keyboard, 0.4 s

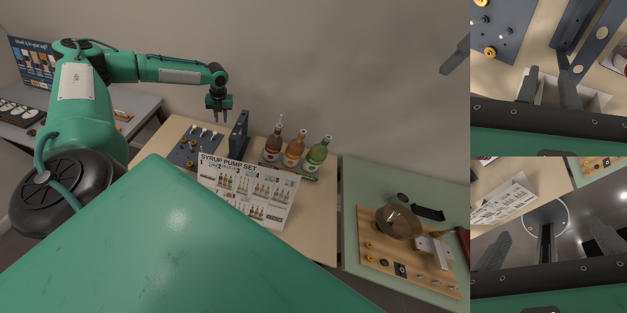R 351 116 206, 0 100 0, 82 0 -58, 110. L -65 536 593, 1 100 0, 100 -1 -9, 28. Base. Head 35 54. Camera 826, 0 82 58, 100 0 0

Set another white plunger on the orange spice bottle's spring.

L> a93 f36 w15
